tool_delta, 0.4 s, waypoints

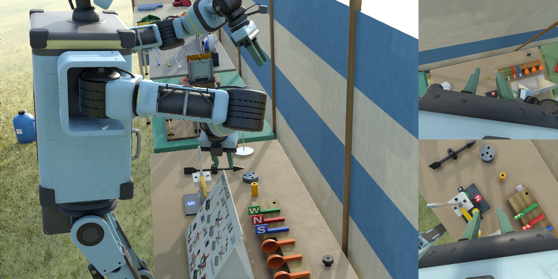R -10 749 1498, 10 93 34, 96 0 -26, 36. L 131 469 1646, 47 87 -17, -32 -1 -95, 36. Base. Camera 1644, -3 41 91, 100 7 0

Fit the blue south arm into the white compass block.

R469600492481500548500 L500500500
